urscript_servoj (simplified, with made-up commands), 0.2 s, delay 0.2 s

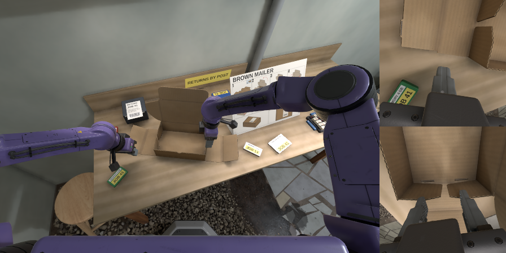R joints 107 11 40 87 -49 -55 -19, 509 -82 846, 0 0 -100, 100 3 0, 57. L joints 102 64 47 117 -91 -50 64, 445 241 839, 19 -21 -96, -11 -98 19, 0. Torso joints 790. Base. Head 0 55. Camera 120 1 1496, 58 0 -82, 0 -100 0
right: servoj([1.8739, 0.1987, 0.7023, 1.5224, -0.8501, -0.9674, -0.3400])
right: rq_move(102)
left: servoj([1.7732, 1.1187, 0.8230, 2.0432, -1.5822, -0.8685, 1.1093])
left: rq_move(255)
set_torso([0.790])
set_base([0.000, 0.000, 0.0000])
set_head([0.0008, 0.9587])

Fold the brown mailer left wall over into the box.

right: servoj([1.8515, 0.1847, 0.6896, 1.5139, -0.8694, -0.9448, -0.3293])
right: rq_move(98)
left: servoj([1.6006, 0.9875, 0.9672, 1.4440, -0.8709, -1.0514, 0.4127])
set_torso([0.792])
set_base([0.000, 0.000, 0.0002])
